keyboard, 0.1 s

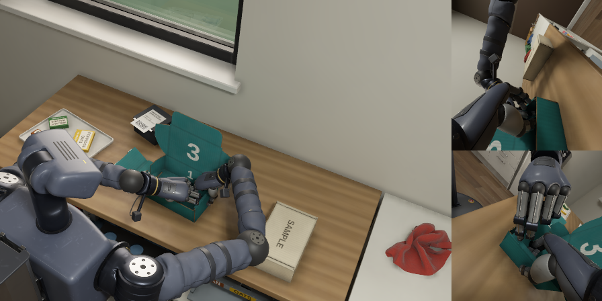R 40 1345 1118, 4 100 0, -96 4 26, 6, tips 15 36 124, 23 58 124, 6 55 124, -10 43 55, -22 42 51. L -16 1298 1084, 39 80 45, -92 31 24, 29, tips 15 -27 125, 24 -75 126, 6 -67 125, -10 -40 66, -22 -39 59. Base. Camera 2160, 6 70 71, 100 -8 0

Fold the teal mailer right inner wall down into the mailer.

R> r1 x6 thumb 1 6 -3 index 0 -3 -1 middle 0 -3 -2 L> x15 index 0 1 -1
